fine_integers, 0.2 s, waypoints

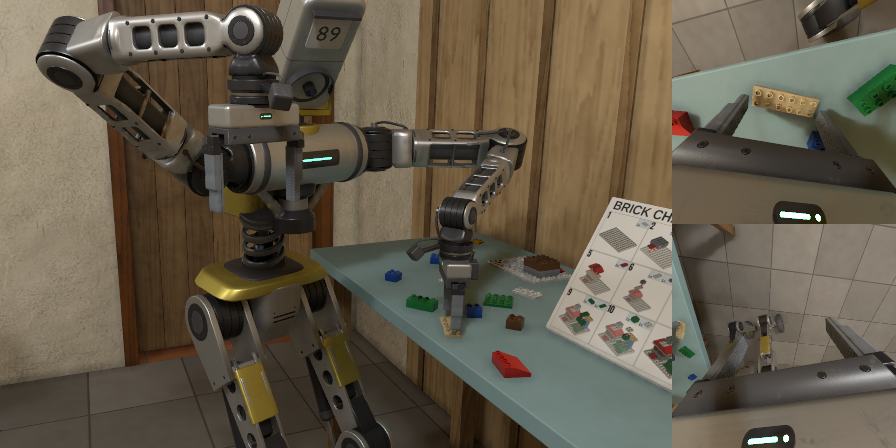R 369 -321 344, 0 0 -100, 0 -100 0, 110. L 316 187 34, 0 0 -100, -72 69 0, 94. Base. Camera 1036 -780 497, -72 65 -23, 67 74 1
36946,-32122,34360,-31402,-5,4,11000,31609,18708,3351,-12273,28907,-4,9382,0,0,0

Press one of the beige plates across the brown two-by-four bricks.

36938,-32109,34369,-31404,-6,2,11000,31385,18703,2151,-12399,28853,-4,9382,6,-4,-3
